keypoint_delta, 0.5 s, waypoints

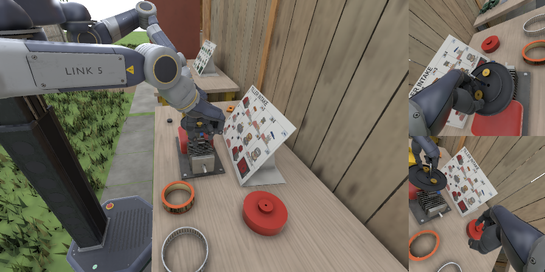R 1 282 405, 0 100 1, 80 0 60, 22, tips 15 21 124, 15 72 126, 6 44 74, -10 40 66, -21 39 59. L -31 384 743, 0 100 1, -83 -1 56, 11, tips 15 -29 124, 15 -68 125, 6 -44 74, -10 -41 66, -21 -39 59. Base. Camera 606, 1 56 83, 100 -1 0

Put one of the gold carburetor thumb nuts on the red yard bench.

R500500500504500503496500498t500501500i500500500m500500500r500500500l500500501 L501500500507501488493500511t501483495i502519495m500500494r500500495l501500497 B500500500
